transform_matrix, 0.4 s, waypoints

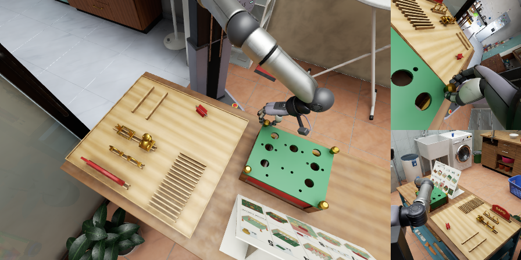R 530 -172 117, 0 1 -100, -85 -53 0, 19, tips 13 22 105, 20 53 106, 5 54 105, -9 36 47. Base. Camera 725 -581 748, -43 23 -88, 51 86 -3
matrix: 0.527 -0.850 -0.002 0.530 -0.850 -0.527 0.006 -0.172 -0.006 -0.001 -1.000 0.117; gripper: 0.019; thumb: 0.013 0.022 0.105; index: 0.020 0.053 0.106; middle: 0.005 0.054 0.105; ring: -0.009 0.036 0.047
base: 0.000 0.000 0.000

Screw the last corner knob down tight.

matrix: 0.520 -0.854 -0.001 0.530 -0.854 -0.520 0.007 -0.172 -0.006 -0.003 -1.000 0.118; gripper: 0.004; thumb: 0.015 0.030 0.102; index: 0.019 0.049 0.104; middle: 0.005 0.050 0.104
